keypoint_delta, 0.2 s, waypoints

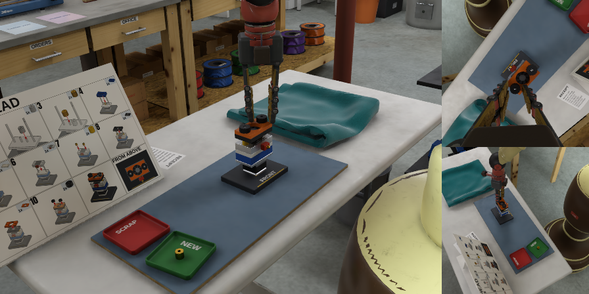R 65 467 1033, 0 100 0, -100 0 -1, 33. Camera 631, -3 47 88, 100 6 0

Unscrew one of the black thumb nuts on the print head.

R500500499504500499496500503
